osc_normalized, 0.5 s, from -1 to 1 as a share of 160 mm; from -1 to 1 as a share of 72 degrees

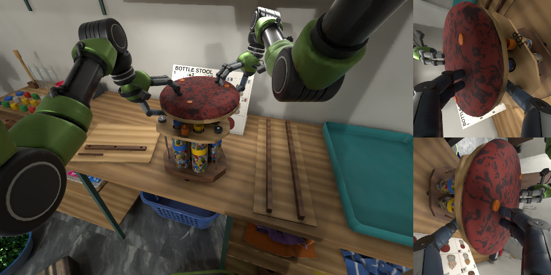R 564 -128 309, -34 71 -62, -27 55 79, 62, tips 0 -41 144, 12 38 146, -12 38 147. L 473 62 308, 34 -71 -62, -27 55 -79, 62, tips 0 42 144, 12 -37 146, -12 -37 146. Base. Camera -64 -21 604, 77 -5 -64, -6 -100 0

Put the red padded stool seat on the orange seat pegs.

[-0.034, 0.077, -0.151, 0.002, 0.000, 0.004, 0.25, 0.000, 0.000, 0.000, 0.000, 0.000, 0.000, 0.000, 0.000, 0.000, -0.034, 0.081, -0.152, 0.000, 0.000, 0.000, 0.25, 0.000, 0.000, 0.000, 0.000, 0.000, 0.000, 0.000, 0.000, 0.000, 0.000, 0.000, 0.000]
